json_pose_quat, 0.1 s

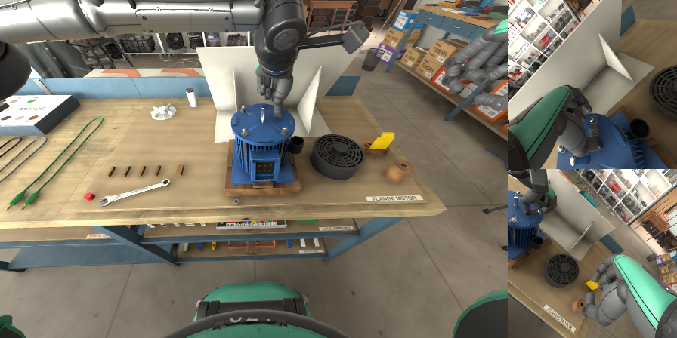R 378 -331 276, 0 1 -100, 98 17 0, 11, tips 17 29 106, 17 66 108, 6 43 74, -10 41 66, -21 39 60. L 515 -75 177, 0 0 -100, -99 14 0, 13, tips 17 -27 106, 17 -67 108, 6 -43 74, -10 -40 66, -21 -39 59. Base. Head -2 43. Camera 145 -3 411, 63 -2 -78, -3 -100 0
{"right": {"position": [0.378, -0.331, 0.276], "rotation": [0.001, -0.643, -0.766, -0.003], "gripper": 0.011, "thumb": [0.017, 0.029, 0.106], "index": [0.017, 0.066, 0.108], "middle": [0.006, 0.043, 0.074], "ring": [-0.010, 0.041, 0.066], "little": [-0.021, 0.039, 0.060]}, "left": {"position": [0.515, -0.075, 0.177], "rotation": [0.000, -0.654, 0.756, -0.002], "gripper": 0.013, "thumb": [0.017, -0.027, 0.106], "index": [0.017, -0.067, 0.108], "middle": [0.006, -0.043, 0.074], "ring": [-0.010, -0.040, 0.066], "little": [-0.021, -0.039, 0.059]}, "base": [0.000, 0.000, 0.000], "head": [-0.034, 0.749]}

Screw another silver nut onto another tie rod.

{"right": {"index": [0.017, 0.065, 0.108], "ring": [-0.010, 0.041, 0.065]}, "left": {"position": [0.514, -0.076, 0.177], "rotation": [0.000, -0.815, 0.579, -0.001], "gripper": 0.014, "index": [0.017, -0.066, 0.107]}}
